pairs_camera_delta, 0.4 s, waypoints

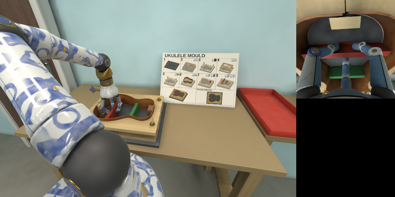R -178 59 726, 8 85 52, 69 -43 59, 31, tips 0 -28 146, 26 13 147, -11 7 148. Base. Camera 463, -4 -86 -51

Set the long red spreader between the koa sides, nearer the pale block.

position x=-2 y=+0 z=+1 grip=+6 thumb thumb_x=+0 thumb_y=-3 thumb_z=+0 index index_x=+3 index_y=+2 index_z=+0 middle middle_x=-3 middle_y=+2 middle_z=+0 | base forward=+0 left=+0 turn_left=+0.0
